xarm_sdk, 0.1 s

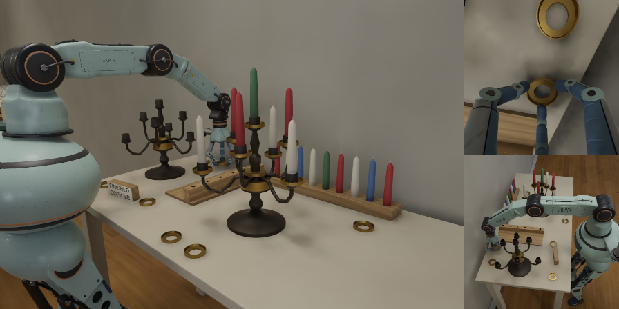R 659 -120 748, 0 -1 -100, 86 -51 1, 47, tips 0 -31 146, 28 16 146, -26 16 146. Base. Camera -542 -919 1172, 82 51 -26, 52 -85 -3
arm.set_servo_cartesian([658.5, -120.1, 748.3, 179.6, 0.7, 59.3])
arm.set_gripper_position(280)
arm.move_thumb(0.0, -30.5, 146.1)
arm.move_index(28.5, 16.4, 146.1)
arm.move_middle(-26.5, 15.8, 146.1)
base.move(0.0, 0.0, 0.0)

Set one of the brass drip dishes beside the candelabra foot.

arm.set_servo_cartesian([658.5, -120.1, 756.3, 179.7, 0.7, 59.3])
arm.set_gripper_position(193)
arm.move_thumb(0.0, -18.6, 141.6)
arm.move_index(14.4, 7.9, 140.7)
arm.move_middle(-11.1, 7.3, 139.7)
base.move(0.1, 0.0, 0.0)
